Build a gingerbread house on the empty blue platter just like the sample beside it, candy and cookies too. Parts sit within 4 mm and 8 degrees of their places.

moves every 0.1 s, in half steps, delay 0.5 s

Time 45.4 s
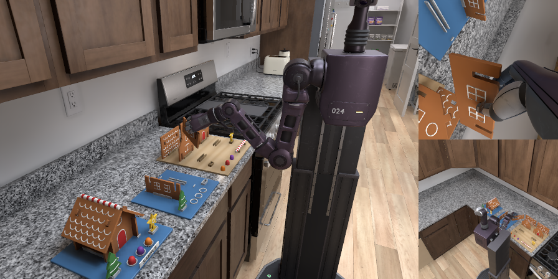C524 R479611518451553570422509439003t513530605i518545606m503544604r489541602l477541592e567625489

R481552458494464488500e490486580
R485552466494464488500e486482578
R490542477496468492500
R495530486496472495500
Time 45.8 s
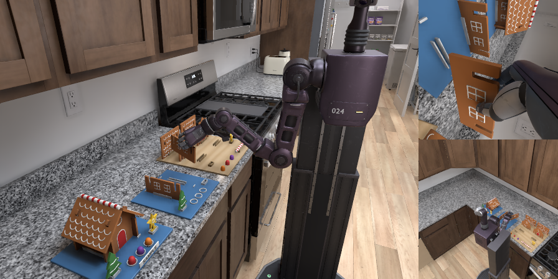C524 R473622503440560554441512420003t513530605i518545606m503544604r489541602l477541592e567625491

R500516493
hold
R501498498500498500500
hold
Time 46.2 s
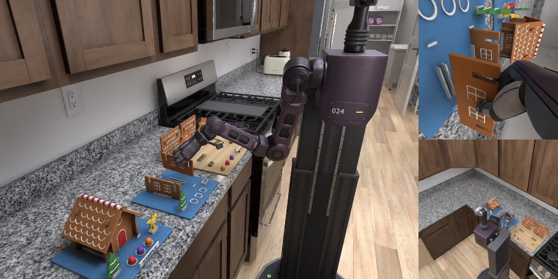C524 R468634493435567535464513408003t513530605i518545606m503544604r489541602l477541592e565623504

hold
hold
R502500497498504503500
R504502495496508505500
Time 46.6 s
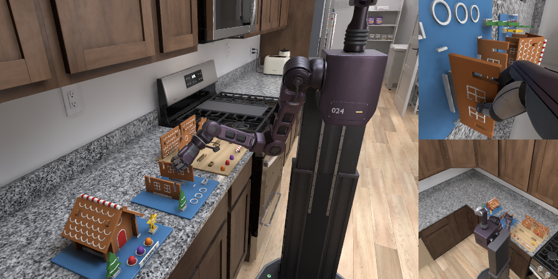C524 R467638491433569526476513404003t513530605i518545606m503544604r489541602l477541592e564621509

R504506495
R502510497
R501510498
R500508500
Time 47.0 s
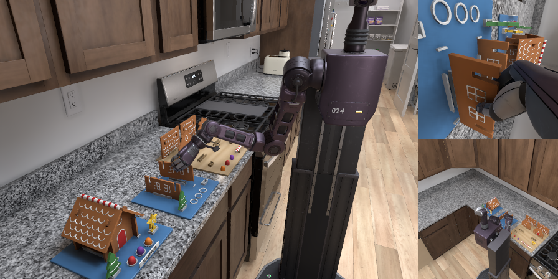C524 R467638491433569525476512404003t513530605i518545606m503544604r489541602l477541592e563621509

R500506500
R500506500t498512496i499490496r501497499
R501504498
R501504498502500501500
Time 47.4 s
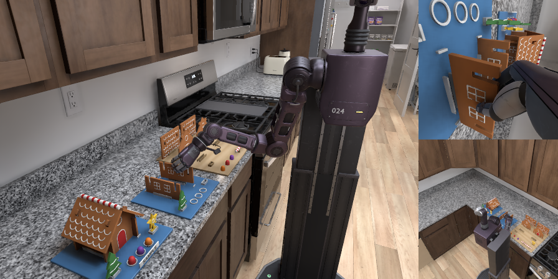C524 R467640491432569527473510404003t513530605i518545606m503544604r489541602l477541592e565622507

R502506497
R504506498502500504500
R505504496
R505502496502500504500
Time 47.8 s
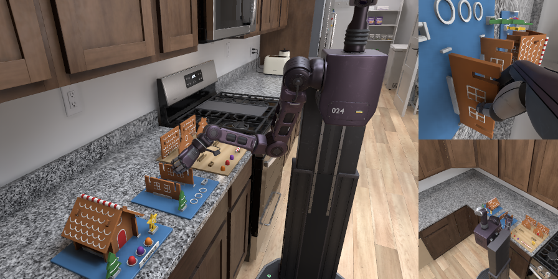C524 R467641491432568527473510404003t512529605i517545606m503544604r489541603l477541592e565622507

hold
R501500498
hold
hold
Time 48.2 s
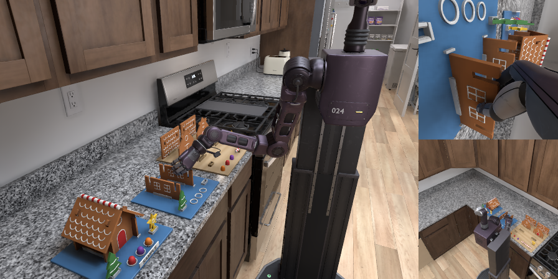C524 R467643491431567527473511404003t512529605i517545606m503544604r489541603l477541592e566622507

hold
Rt500506498i500495498m501500500r500499499
Rt501500500i500499500m500499500r500499500
Rt500498500i500502500m500502500r500502500l500502500
Rt500496500i500504500m499505500r500505500l499504500
Rt499491499i500514499m500511500r500514500l499512500
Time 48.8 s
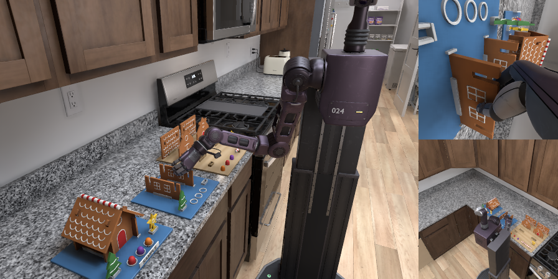C524 R467643491430566528473511404003t512529605i517545606m503544604r489541603l477541592e567622507

Rt500490500i500514499m500513501r500517500l500518500
Rt500494500i500510500
hold
Ri501500500l501504500
Rm500501500
